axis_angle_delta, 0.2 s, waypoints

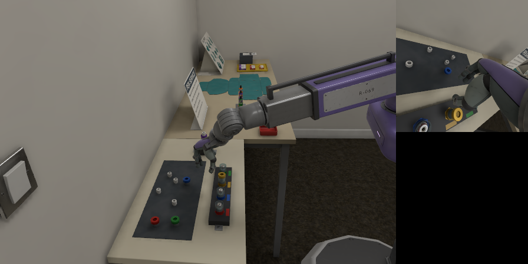R 683 199 87, -2 0 -100, 86 -52 -1, 41, tips 15 20 122, 24 76 123, 6 76 123, -8 32 78, -18 32 70. Base. Camera 423 1030 671, 28 -84 -46, -96 -29 -6

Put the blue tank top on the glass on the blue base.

position: 2.9 0.2 0.0; rotation: 0.01 -0.03 1.00 29.0; gripper: 4.0; thumb: 0.0 0.0 0.0; index: 0.0 -0.1 0.0; middle: 0.0 0.0 0.0; ring: 0.0 0.0 0.0; little: 0.0 0.0 0.0
base: 0.0 0.0 0.0
